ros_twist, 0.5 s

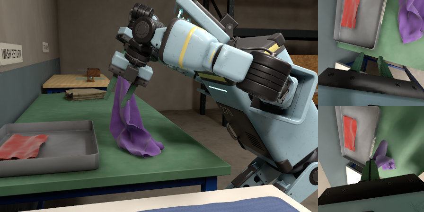R 548 -65 302, 41 18 -89, -79 -42 -45, 2. L 604 260 211, 41 -27 -87, -90 0 -43, 41. Base. Camera 682 1133 339, -22 -96 -17, -97 23 1

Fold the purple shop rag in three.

right_twist: {linear: {x: 0.015, y: -0.022, z: 0.104}, angular: {x: 0.16, y: -0.29, z: -0.49}}
right_gripper: {position: 0.002}
left_twist: {linear: {x: 0.000, y: 0.000, z: 0.000}, angular: {x: 0.00, y: 0.00, z: 0.00}}
left_gripper: {position: 0.041}
cmd_vel: {linear: {x: 0.000, y: 0.000}, angular: {z: 0.000}}
